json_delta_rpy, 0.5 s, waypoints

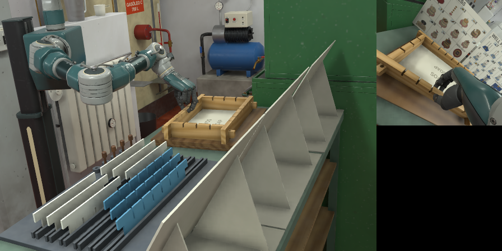R 537 -120 75, 0 1 -100, 96 -29 0, 9, tips 15 35 124, 25 58 126, 5 59 125, -10 43 56, -22 42 51. Base. Camera 719 -1637 551, -11 94 -34, 99 9 -7

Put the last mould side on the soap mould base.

{"arm": {"position": {"x": 0.3, "y": -0.1, "z": -0.5}, "rotation": {"roll": 0.0, "pitch": -0.1, "yaw": 0.0}, "grip": 0.16, "thumb": {"thumb_x": -0.2, "thumb_y": -3.7, "thumb_z": 0.4}, "index": {"index_x": 0.1, "index_y": 3.7, "index_z": 0.2}, "middle": {"middle_x": 0.0, "middle_y": 3.4, "middle_z": 0.2}, "ring": {"ring_x": -0.3, "ring_y": -0.6, "ring_z": -0.2}, "little": {"little_x": 0.4, "little_y": 0.1, "little_z": 0.0}}}
